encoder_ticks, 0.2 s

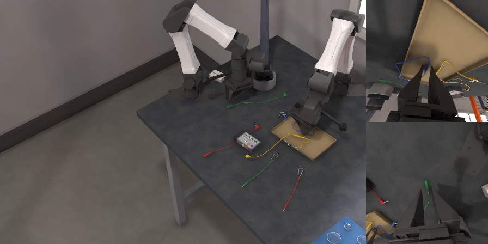R joints 74 -12 133 60 91 -45, 142 -144 45, 2 -2 -100, -88 -47 -1, 26. L joints 29 8 119 53 66 -92, 299 137 18, -20 -35 -91, 86 -51 1, 18. Camera 1558 -123 1343, -70 -11 -70, -6 99 -9
2886,1914,3561,2726,3086,1540,26,2373,2139,3405,2653,2801,998,18

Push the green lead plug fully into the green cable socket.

2886,1914,3561,2726,3086,1540,25,2373,2139,3404,2653,2801,998,18
